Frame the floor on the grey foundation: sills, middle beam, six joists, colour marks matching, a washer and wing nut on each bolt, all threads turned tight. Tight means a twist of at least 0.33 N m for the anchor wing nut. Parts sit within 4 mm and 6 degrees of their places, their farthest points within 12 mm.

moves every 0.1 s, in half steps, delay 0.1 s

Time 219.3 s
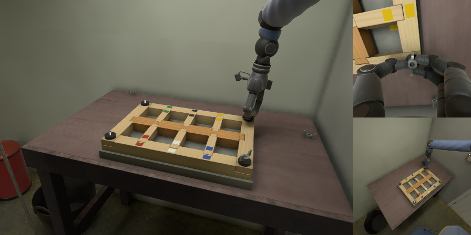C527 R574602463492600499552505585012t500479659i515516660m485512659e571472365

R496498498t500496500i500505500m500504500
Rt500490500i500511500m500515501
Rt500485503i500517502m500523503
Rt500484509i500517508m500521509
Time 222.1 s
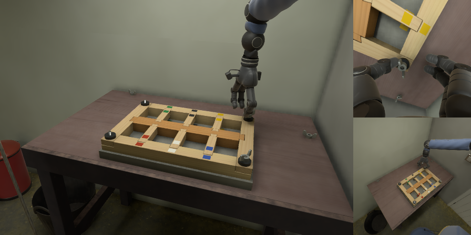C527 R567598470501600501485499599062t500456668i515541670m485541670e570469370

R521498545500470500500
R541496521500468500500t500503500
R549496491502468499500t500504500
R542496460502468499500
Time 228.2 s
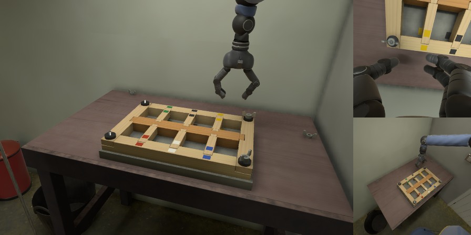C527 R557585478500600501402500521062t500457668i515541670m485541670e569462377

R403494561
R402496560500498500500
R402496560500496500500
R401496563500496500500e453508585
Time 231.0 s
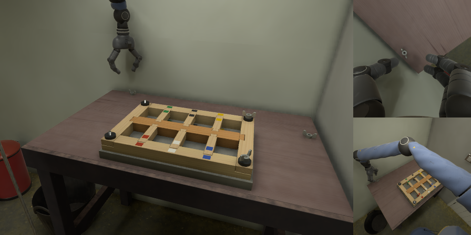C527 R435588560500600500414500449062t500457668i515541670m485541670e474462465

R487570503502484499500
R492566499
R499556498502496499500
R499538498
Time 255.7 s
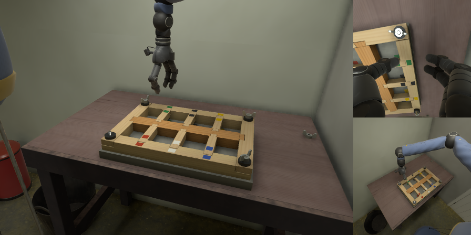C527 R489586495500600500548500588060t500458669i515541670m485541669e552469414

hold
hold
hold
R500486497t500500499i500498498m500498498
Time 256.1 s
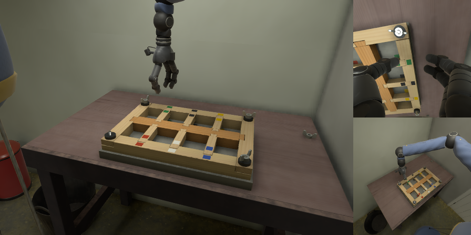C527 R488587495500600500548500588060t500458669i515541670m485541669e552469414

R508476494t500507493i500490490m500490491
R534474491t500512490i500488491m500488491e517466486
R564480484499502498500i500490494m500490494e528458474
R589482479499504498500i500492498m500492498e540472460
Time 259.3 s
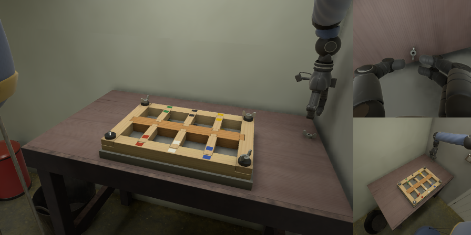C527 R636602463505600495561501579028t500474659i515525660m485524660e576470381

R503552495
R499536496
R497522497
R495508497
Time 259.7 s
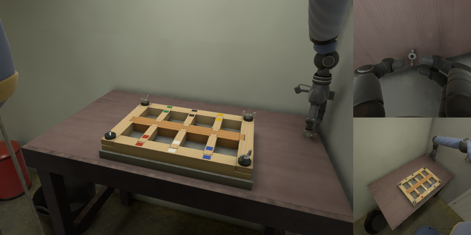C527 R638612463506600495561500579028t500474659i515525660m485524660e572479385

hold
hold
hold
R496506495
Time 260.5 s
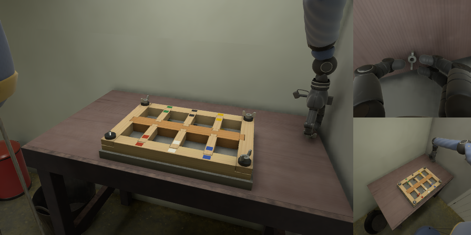C527 R638618463506600495561500579028t500474659i515525660m485524660e570483387

R493524495t500504500i500496500m500496500
R495520494i500495500m500495500e470536530
R495512494t500504500i500495500m500495500e473530527
R495504497t500503500i500495500m500495500e475526526
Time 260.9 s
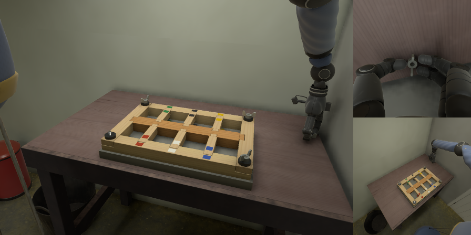C527 R638623462506600495561500579022t500477659i515521660m485521660e567487390

Rt500503500i500496501m500495500e475526526
Rt500503500i500496501m500495500
Rt500504500i500496501m500495500
Rt500499500i500496501m500500499
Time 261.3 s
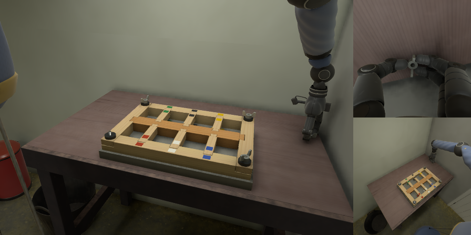C527 R638623463506600496561500579014t500480659i515516660m485516661e567488390

Ri500496500m500501499
Rt500502499i500499500m500497499
Rt500506497i500498499m500494498
Rt500509496i500496498m500492497
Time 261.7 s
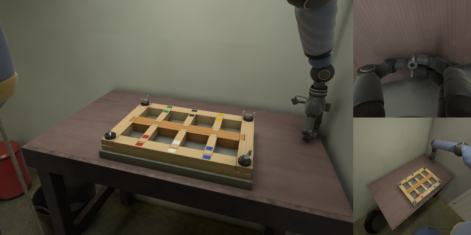C527 R638623463506600496561500579013t500479659i515514659m485516660e567488390

Rt500509496m500492497
R494496492i500495498
R494486492
R494472492i500494497m500492496
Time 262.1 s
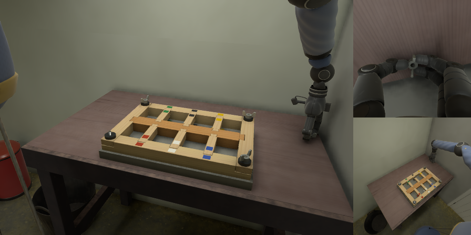C527 R637623463506600496561500579011t500481658i515514659m485515660e567487390

R491444495500498500500
R485420491500494500500
R468402490498486501500
R449400485498476504500
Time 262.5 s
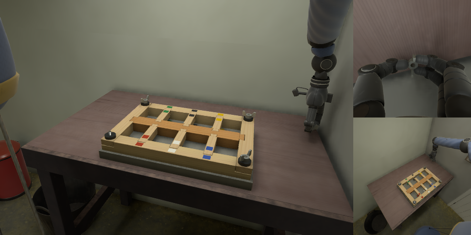C527 R636612462507600496558499581011t500481658i515514659m485515660e573479383

R433414485498468504500e530442455
R424434482498464504500e525454461
R418456482498460504500e519470466
R418470482497460505500e511480473
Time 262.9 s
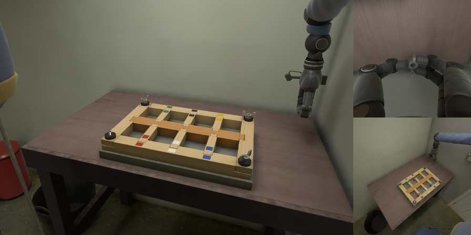C527 R622596459506600497538500592011t500481658i515514659m485515660e582465369

R418480482497460505500
R416486483497460505500
R418490482498460504500
R418494482499460506500
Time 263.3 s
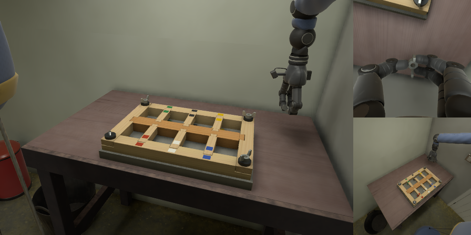C527 R605593456505600497510503599011t500481658i515514659m485515660e586460361

R419496483499460506500
R419498483498460504500e500494497
R418498482500460503500
R418496482501460504500
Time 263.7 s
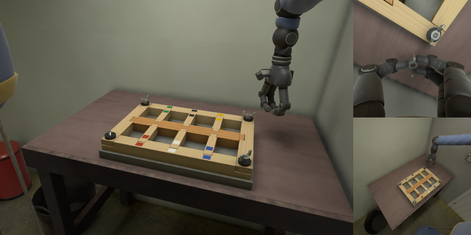C527 R589593453504600498481503598011t500481658i515514659m485515660e587459357

R420496480499460506500
R421496482498460504500
R418496482500460503500
R418496482500460503500e498496507
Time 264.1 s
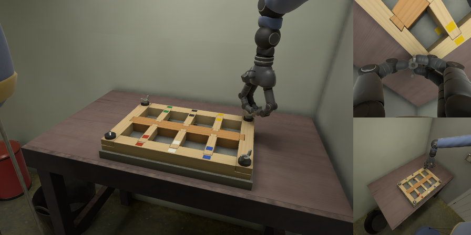C527 R572592449502600498453502588011t500481658i515514659m485515660e588459355

R421496482500462503500
R418496482500462503500
R418500482501460504500
R418496482501460504500
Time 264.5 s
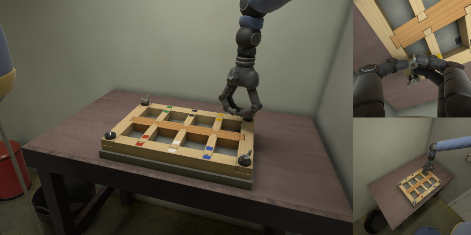C527 R556592446502600499430502572011t500481658i515514659m485515660e587458355

R418496482500460503500e495500517
R418496482500460503500e494500521
R419496483500460503500e494502521
R418496482500460503500e494500521
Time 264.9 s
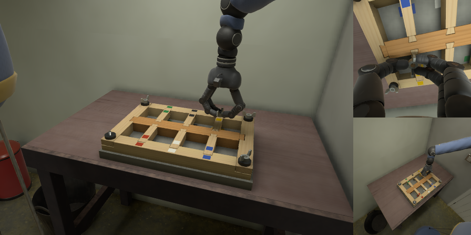C527 R539592442500600500413500549011t500481658i515514659m485515660e587458358

R418498482503460503500e492502522
R419496483503460503500e490498526
R421496482501462502500
R419496483501462502500
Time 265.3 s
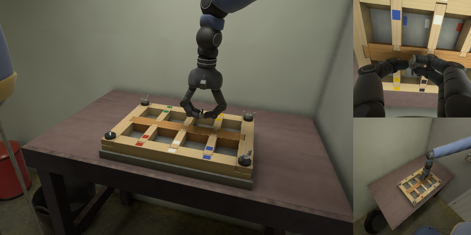C527 R523592439499600501402499521011t500481658i515514659m485515660e585458363

R418498482501460502500
R418498482500460503500
R418496482503460503500
R421496482503460503500e483500537
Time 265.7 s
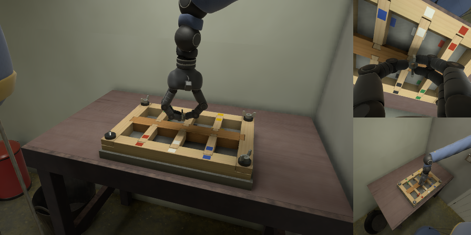C527 R506593436498600501400498493011t500481658i515514659m485515660e582459371

R420496480501460502500
R419496483501460502500
R419496483501460502500
R418498482503460503500
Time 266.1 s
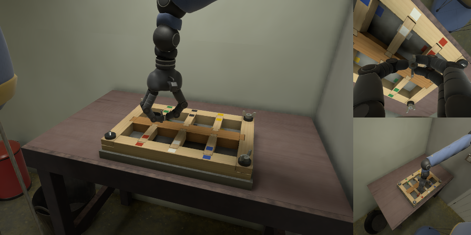C527 R490592432496600502407497465011t500481658i515514659m485515660e577459381

R418498482503460503500e469506548
R418498482504462502500
R418498482503460500500
R420500480503460500500
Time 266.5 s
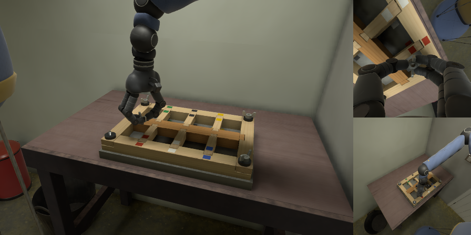C527 R473593429495600503420498440011t500481658i515514659m485515660e570460393

R420500480503460500500e456510557
R420502480504462502500e456508554
R425506484503464503500
R431508484501466502500t500507497i500493496
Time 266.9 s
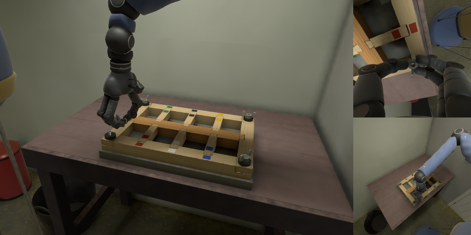C527 R457593425494600503441499420011t500481658i515514659m485515660e560463406

R440512487503470500500
R453514489503478500500
R470516491501486502500
R483512495501492502500
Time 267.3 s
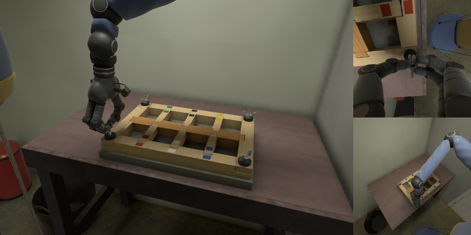C527 R446597423493600503457500410011t500481658i515514659m485515660e550467415

R492506496
Rt500504499i500495497m500494497
hold
R499498498
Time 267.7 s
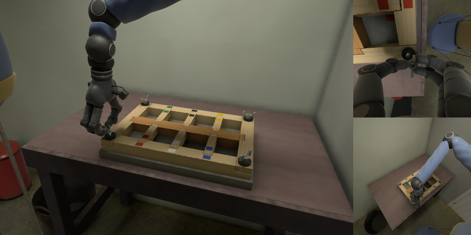C527 R444598423492600504459500409011t500481659i515514659m485515660e549469417

Rt500505498
R506500501
R512500506502500499500
R516502507
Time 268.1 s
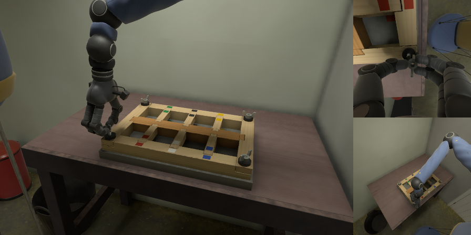C527 R445599423492600504459500409011t500481659i515514659m485515660e549469416

R513502507
R505506503
R500506500
R497508497500500497500
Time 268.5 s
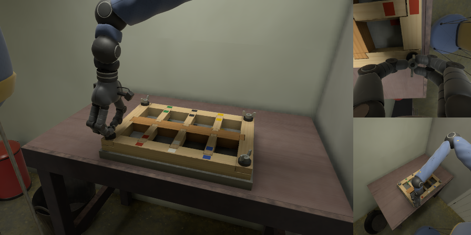C527 R448600425493600504459501409011t500481659i515514659m485515660e552469414

R497508500
R497510500t500506497i500494497m500493497
R497508500i500495497m500494497e505502496
R497504500i500494497m500493497
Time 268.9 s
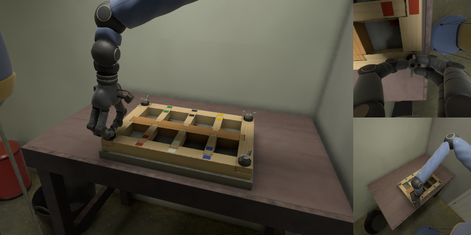C527 R448602425494600504459501409011t500481659i515514659m485515660e551471414

Rt500507497
Rt500508497i500493497
R496504501m500493497
R496504501500504500500
R497504500498524501500
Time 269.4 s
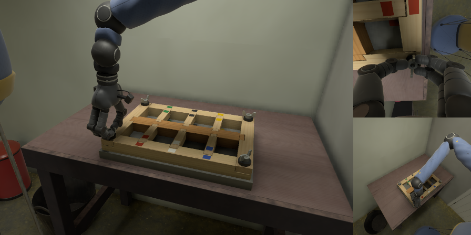C527 R448602425494600504459501409011t500481659i515514658m485514660e550470415

R497504500498548501500
R497504500497572503500e507514489
R496502498495590504500
R496502498495600504500
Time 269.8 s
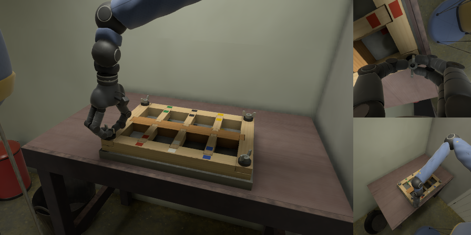C527 R448602424493600504428498431011t500481658i515514658m485515660e551472414

R496502498494604502500e507520489
R496502498493604503500e505514491
R496502498493602503500
R496502498495602504500e508514488
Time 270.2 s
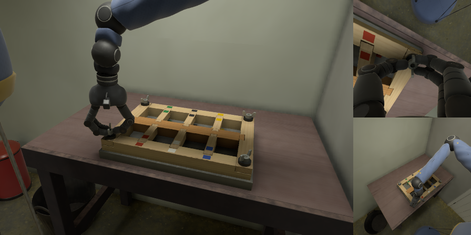C527 R448602424493600504400494496010t500481658i515513659m485515660e552475412

R496502498495602504500
R496502498493602503500t500506498i500495498m500494498
R496502498493590503500t500503499i500498499m500497499e507514489
R494500499495570504500t500499500i500501500m500501500
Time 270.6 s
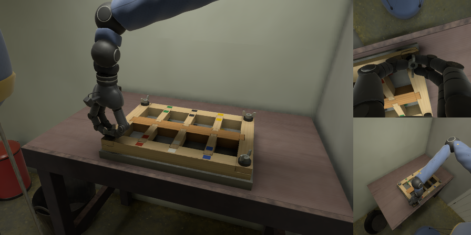C527 R448602424494600504423493563010t500481658i515513659m485515660e553478411

R494500499497542503500t500498500i500502500m500502500
R496500498498518501500t500497500i500504500m500503500
Rt500496500i500505500m500504500
Rt500490500i500514500m500513500
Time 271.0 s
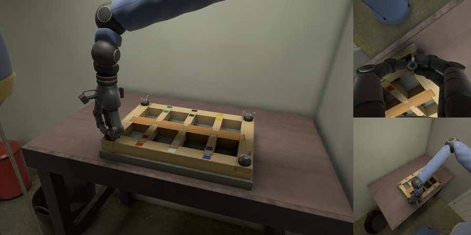C527 R448602424493600504441493581016t500478658i515516659m485517660e553479410

Rt500484504i500520504m500520504
Rt500484510i500519509m500519509
Rt500490508
R499498496i500508507m500507506
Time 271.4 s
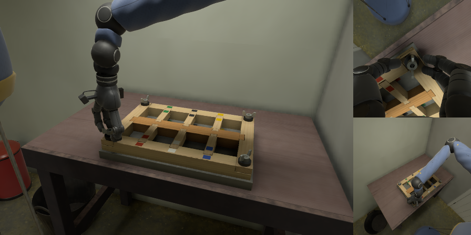C527 R448603424493600504441493581052t500461665i515536665m485536666e553479410

Rt500499501i500504503
Rt500497502
Rt500497500
Rt500498499
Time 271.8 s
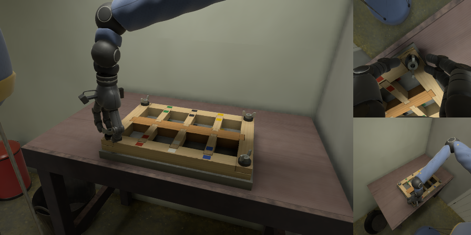C527 R448602424493600504441493581058t500461667i515541670m485541670e554479410

R490498500499498496500t500499498
R471494508495494491500t500499499
R451486516494488487500t500498501
R442476514497480490500t500498502e425484569
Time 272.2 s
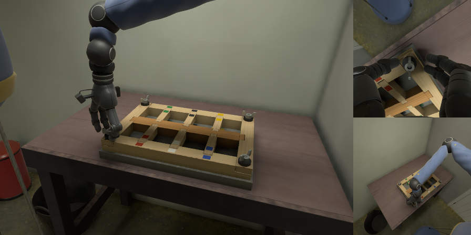C527 R445602425497600502439497579059t500459666i515541670m485541670e549479415

R442474514499474496500t500499502e445482550
R452482526500472500500t500500502e458484534
R470494540500470500500e475492520
R498498548500468500500t500503500e495490504
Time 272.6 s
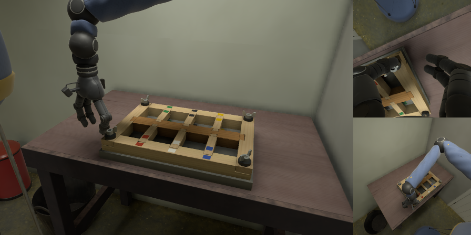C527 R434598430500600500425500566064t500455669i515541670m485541670e535475427

R524498539500468500500t500504500
R545498517500468500500t500502500
R554500487500466500500t500501500
R547500454500466500500t500499500
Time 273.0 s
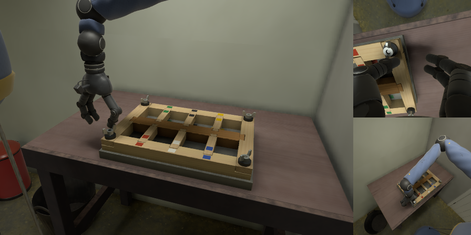C527 R440598436500600500412500548059t500460668i515541670m485541670e537473426

R525498433501468502500t500498500
R494498425500468500500e509506492
R464498434500468500500t500497500e475508517
R442500457499468498500
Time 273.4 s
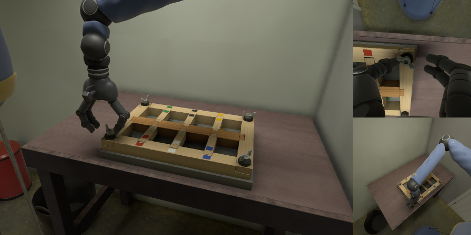C527 R443598423500600500403500525060t500459668i515541670m485541670e543473421

R435500483500470500500t500499500
R442498514500470500500
R462498536500468500500
R492498548500468500500t500503500
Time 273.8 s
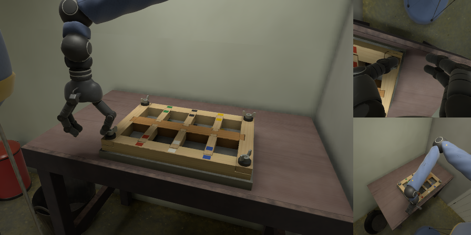C527 R432599422500600500400500503063t500455669i515541670m485541670e533475429

R523498544500468500500e523478487
R547498526500468500500t500502500e547480469
R561498499500468500500e563482457
R560498466500468500500
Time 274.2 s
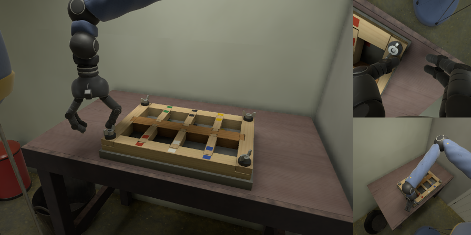C527 R437599429500600500402500480059t500459668i515541670m485541670e534472428

R544498443500468500500t500499500
R515500426500468500500t500498500
R485498430500468500500t500498501
R459498446500468500500
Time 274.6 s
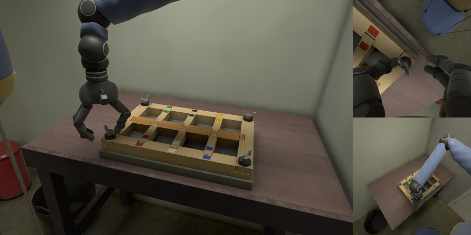C527 R445599417500600500410500457061t500457668i515541670m485541670e543471421

R446500472500468500500e451510535
R444500501499468498500
R459498528499468498500t500502499
R485496548500468500500t500502499
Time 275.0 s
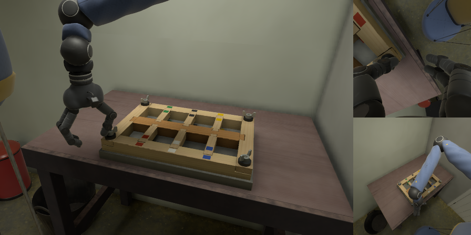C527 R435599413500600500422500438062t500456669i515541670m485541670e534473428

R516498551500468500500
R547498539500468500500
R565498517501468502500e569480449
R569498483501468502500
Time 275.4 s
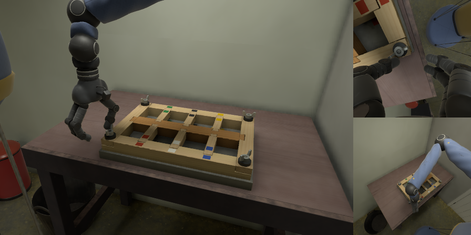C527 R440599422500600500439501421059t500459668i515541670m485541670e536471427

R557498456500470500500
R534498437500470500500t500498500
R504500432500468500500t500499500
R475500443499468498500
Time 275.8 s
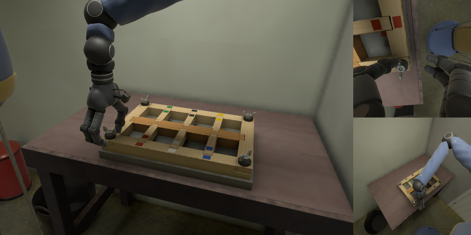C527 R450599413499600501458500409062t500456668i515541670m485541670e548469418

R455498467499468498500t500501500e461508534
R446498497499468498500t500502500e452500542
R455498524500468500500t500503500
R475498549500468500500
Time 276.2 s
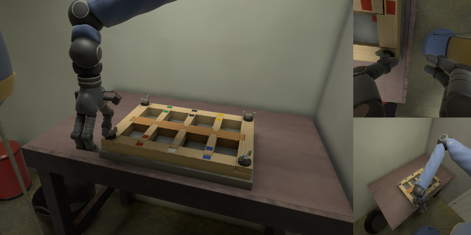C527 R442599409500600500480500402062t500457668i515541670m485541670e540471424

R501498556500470500500
R524498548500476500500
R531498532
R523498515500512500500t500498500
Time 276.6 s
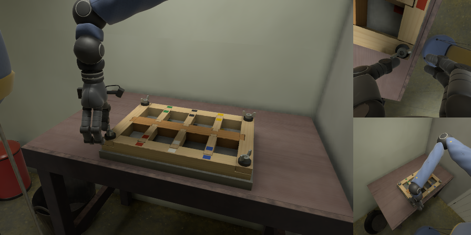C527 R444600419500600500499500400059t500460668i515541670m485541670e540469424

R510498510500530500500e517496486
R505498506502540499500t500495501e514496491
R504498505502542499500
R503498503502542499500t500493501
